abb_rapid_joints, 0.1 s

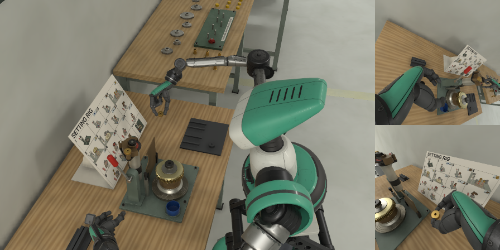R joints 61 102 -54 101 138 -55 -9, 461 -394 194, -10 58 -81, 99 14 -3, 10, tips 15 30 124, 15 64 125, 7 45 63, -10 42 56, -22 41 51. L joints 61 36 -11 82 94 -97 53, 562 187 271, -41 -86 -30, -84 22 50, 38, tips 15 -20 124, 23 -73 125, 6 -73 125, -10 -40 66, -21 -39 59. Torso joints 181. Base. Camera 337 922 1321, 0 -74 -67, -100 -1 1
T_ROB_R: MoveAbsJ [61.5,102.0,-53.7,101.2,137.6,-54.6,-8.9], vmax, fine, tool0;
T_ROB_R: g_MoveTo 9.7;
T_ROB_R: Set_thumb [15.0,29.8,123.9];
T_ROB_R: Set_index [15.1,64.5,124.8];
T_ROB_R: Set_middle [6.6,44.6,62.5];
T_ROB_R: Set_ring [-10.4,42.0,56.3];
T_ROB_R: Set_little [-21.7,41.4,51.1];
T_ROB_L: MoveAbsJ [60.7,36.0,-11.0,81.5,94.3,-96.6,53.4], vmax, fine, tool0;
T_ROB_L: g_MoveTo 38.0;
T_ROB_L: Set_thumb [14.7,-20.0,124.4];
T_ROB_L: Set_index [23.2,-72.7,125.4];
T_ROB_L: Set_middle [6.4,-73.5,125.0];
T_ROB_L: Set_ring [-9.7,-40.5,65.9];
T_ROB_L: Set_little [-21.4,-38.9,59.3];
Set_torso [181.2];
Set_base [0.0,0.0,0.0];

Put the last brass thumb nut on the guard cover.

T_ROB_R: MoveAbsJ [59.7,100.8,-62.5,100.7,145.5,-48.2,-18.2], vmax, fine, tool0;
T_ROB_R: g_MoveTo 0.0;
T_ROB_R: Set_thumb [16.1,42.6,120.0];
T_ROB_R: Set_index [17.0,52.0,121.0];
T_ROB_R: Set_ring [-10.6,42.2,56.1];
T_ROB_R: Set_little [-21.3,41.4,51.0];
T_ROB_L: g_MoveTo 37.9;
T_ROB_L: Set_thumb [14.8,-20.1,124.4];
T_ROB_L: Set_index [22.9,-71.9,125.3];
T_ROB_L: Set_middle [6.3,-72.7,124.9];
T_ROB_L: Set_ring [-9.7,-40.5,65.4];
T_ROB_L: Set_little [-21.2,-38.9,59.4];
